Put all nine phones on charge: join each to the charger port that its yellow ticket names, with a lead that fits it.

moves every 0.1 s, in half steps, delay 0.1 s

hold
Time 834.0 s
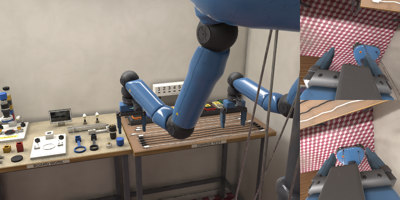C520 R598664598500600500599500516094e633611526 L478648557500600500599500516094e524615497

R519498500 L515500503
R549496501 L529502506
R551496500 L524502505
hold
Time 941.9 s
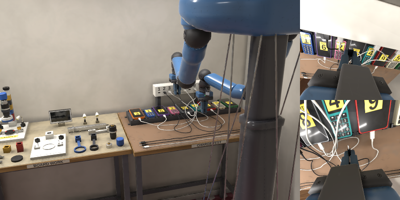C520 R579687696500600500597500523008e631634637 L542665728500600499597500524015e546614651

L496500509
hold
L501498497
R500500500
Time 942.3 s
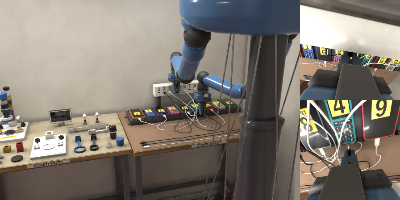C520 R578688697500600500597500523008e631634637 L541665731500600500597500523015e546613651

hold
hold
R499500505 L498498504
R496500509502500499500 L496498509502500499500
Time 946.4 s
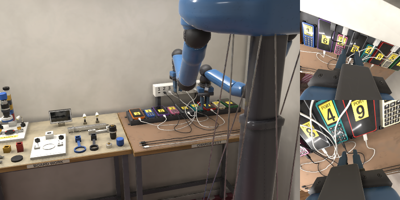C520 R585677697500600500600500502021e634635636 L543659717500600501590499543026e547623639

R562494471500536500500 L461536418498462501500
R560498472499536498500 L437540433498462501500
R560500472499536498500 L429538435499462498500
R562498471499536498500 L432532431499464498500
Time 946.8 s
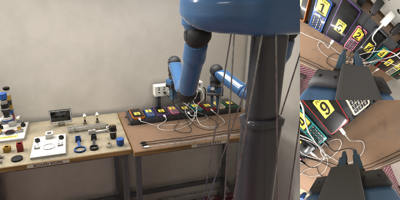C520 R599677690500600500597500475021e643639627 L531667700500600501574499567026e543632625

R564498471500536500500 L436524424500464500500
R563500470500536500500 L442518418498464501500
R563500470500536500500 L446514413498464501500
R562500471500536500500 L448512412500464500500
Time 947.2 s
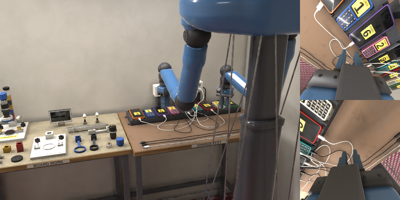C520 R612676684500600500586500449021e651641618 L518672683500600501553499585026e542637610

R562502471499536498500 L450512411500464500500
R562502471499536498500 L452510410498464501500
R563502472502536499500 L453508409498464501500
R563502472502536499500 L455508408498464501500
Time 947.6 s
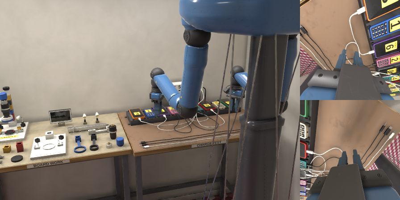C520 R626677677500600500569500427021e656641607 L507674663501600501527499596026e544641597

R562504471499536498500 L455508408498464501500
R562504471499536498500 L455510408498464501500
R562504471500536500500 L454512411498462501500
R562506471500536500500 L454514411500464500500
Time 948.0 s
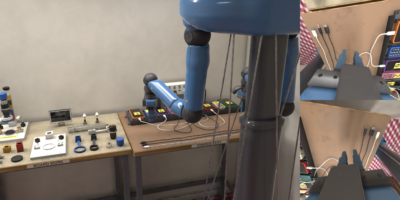C520 R640678671500600500546500411021e658640596 L497676643500600501499499600026e548641587

R562510471499536498500 L455516413500464500500
R558512473499532498500 L458520418498468501500
R550520475500522500500 L467524436498478501500
R540524481502512499500 L476528456498490501500
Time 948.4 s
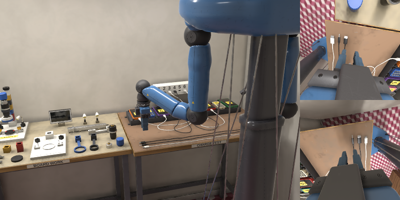C520 R652681665499600500524500403021e656638587 L488681626501600501477499597026e553641583

R522516490 L487518478
hold
R501500502
hold
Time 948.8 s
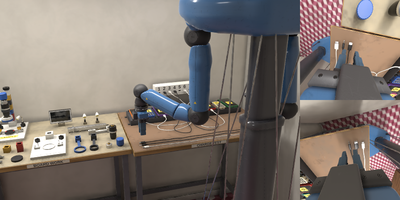C520 R655683663500600500523500403021e655638584 L487683623500600500476500597026e554641583

hold
hold
R489522502 L509522504
R483544503500498500500 L516544507500502500500
R488548503 L515548505
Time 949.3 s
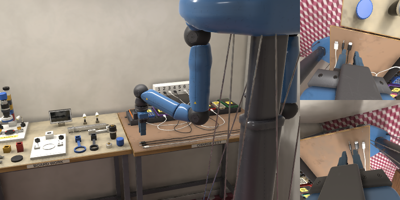C520 R653686664500600500523500403021e656638584 L488686624500600500476500597026e555641582

R497542502 L505542501
R500534500500500500500 L500534500
R499526498 L500528500
R499518498 L500520500
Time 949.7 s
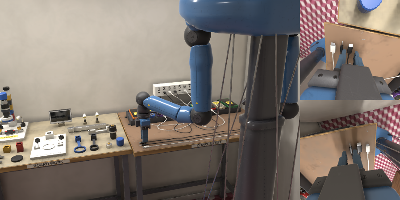C520 R653695664500600500523500403021e656638584 L489695624500600500476500597026e556641581

R500514500 L500514500
hold
hold
hold
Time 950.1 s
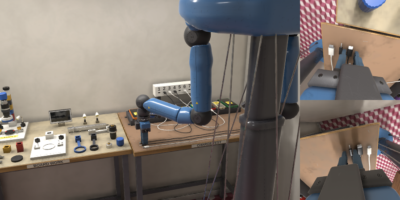C520 R653697664500600500523500403021e656638584 L489697624500600500476500597026e556641581

R500500500500500500479 L500500500500500500474
hold
hold
hold
hold
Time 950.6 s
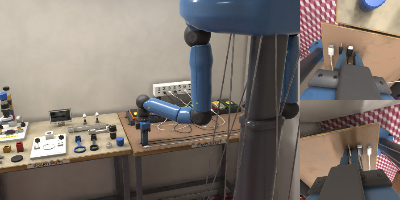C520 R653697664500600500523500403008e656638584 L489697624500600500476500597016e556641581

hold
hold
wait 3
R496474505500496500500 L505470509500504500500
R491450508500490500500 L512440521500510500500
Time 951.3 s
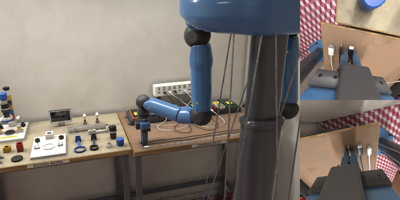C520 R652695664500600500525500403008e656638584 L490695625500600500478500597015e556641581

R487448513500480500500 L524434541500520500500
R484458516498470501500 L537442562500530500500
R478464522498464501500 L546456577500536500500
R474470527500464500500 L550472584499538498500
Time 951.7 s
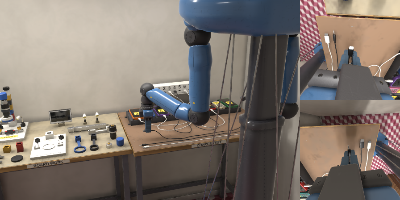C520 R649685668500600500544500410008e657639590 L497682637499600500498500600015e553641582

R471476529500464500500 L552484588499538498500
R471480529500464500500 L552490588502536499500
R469484530500464500500 L552490588502536499500
R467486531500464500500 L555490589502536499500
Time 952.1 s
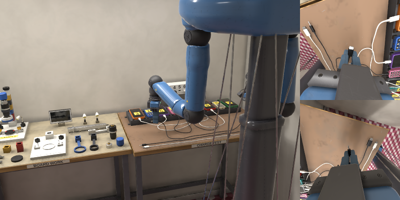C520 R642681674501600500567500426008e657641598 L509679656499600500526501597015e548641589

R467488531498464501500 L556488588502536499500
R467490531498466501500 L557486585502536499500
R468492533501466502500 L559484584500538500500
R468494533501464502500 L559482581499538498500
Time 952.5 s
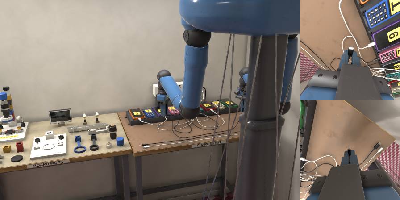C520 R635679682500600500584500446008e656641608 L521677675499600500551501586015e545640601

R468496533500464500500 L562478577501536497500
R468498533500464500500 L564476576502536499500
R468500533500464500500 L564472576502536499500
R468502533500464500500 L564470576500536500500
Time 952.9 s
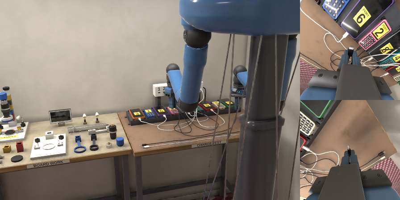C520 R628678689501600500596499471008e653641616 L535671692500600500573500568015e546636616

R469504534501466502500 L559472577500536500500
R470506536501466502500 L555474581502536499500
R472512535500464500500 L546478586502536499500
R474516534500464500500 L536482593500536500500
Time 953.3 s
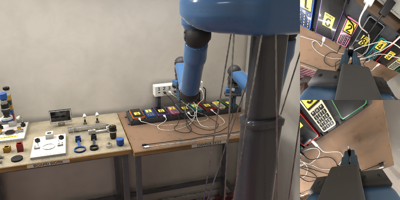C520 R621680697500600500600500498008e649640624 L547666709500600500589500546015e549628632

R476520535500464500500 L521488594500534500500
R480524533501466502500 L507492591502532499500
R483528531501478502500 L499498577502522499500
R488530528500490500500 L492502558502510499500
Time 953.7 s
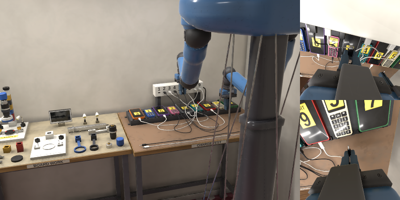C520 R617686704500600500598500521008e647639631 L551664729500600499597500525015e550615650

R494520517 L492502530
hold
hold
L499498498
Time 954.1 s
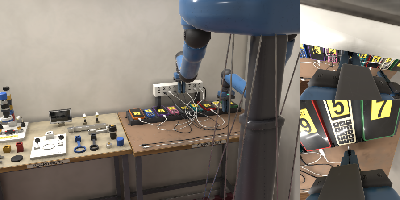C520 R616688706500600500597500523008e646638633 L550665733500600500597500523015e550611653

hold
R500500500500498500500
R498500504 L498500504
R495498508 L496498509
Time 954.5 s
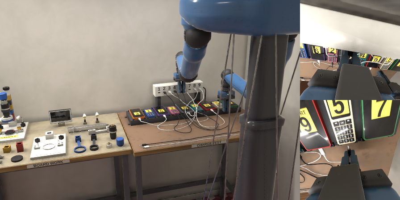C520 R616688707500600500597500524008e646638633 L549665733500600500597500523015e550611653

R495498512 L495498512
R496500514 L496498514
R496500514 L496498516503500501500
R497500515502500499500 L494498522
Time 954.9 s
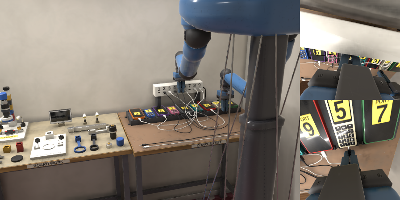C520 R615688709500600500597500524008e645637636 L549665735500600499597500523015e549607656

R497500518 L493498527
R494500522 L492498533505500501500
R494502525501500502500 L490498538508500502500
R493502527504500502500 L490498538
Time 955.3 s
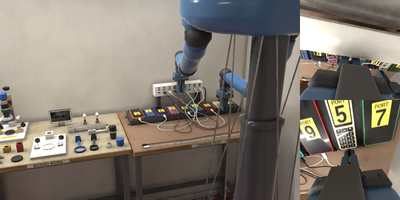C520 R615688711501600499597500524008e644636638 L549665737500600498597500523015e549603659

R491500531 L491498536510500501500
R492500533
R492502530
hold
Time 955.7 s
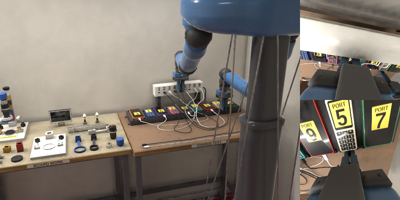C520 R615688712501600499597500524008e643636640 L549665737500600499597500523015e549602660

L492498537
hold
hold
R494502522 L493498527508500502500
R496502514 L495498519
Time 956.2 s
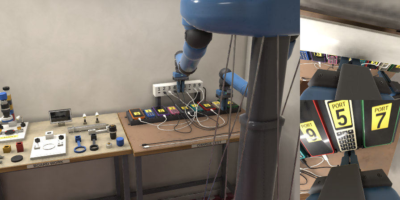C520 R615688712500600499597500524008e643636639 L549665737500600499597500523015e549603659

R498500508503500501500 L497498511505500501500
R498500501 L499498505503500501500
R499500498 L499498503
R501500497 L500498500
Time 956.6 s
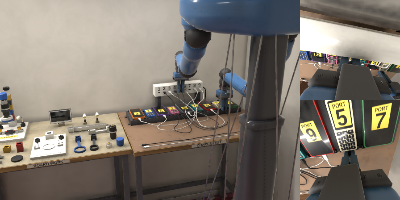C520 R615688712500600500597500524008e644637637 L549665737500600499597500523015e549607657

R502498496
L499498498
R501498497
L501498497500500500500
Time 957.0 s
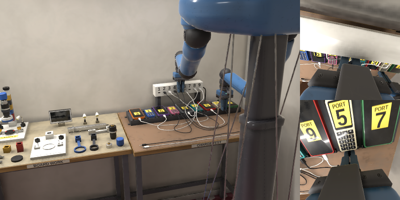C520 R615688711500600501597500524008e644637637 L549665737500600500597500523015e549607656

L501498497
hold
R501500495499500498513 L501498497500500500511
hold
hold
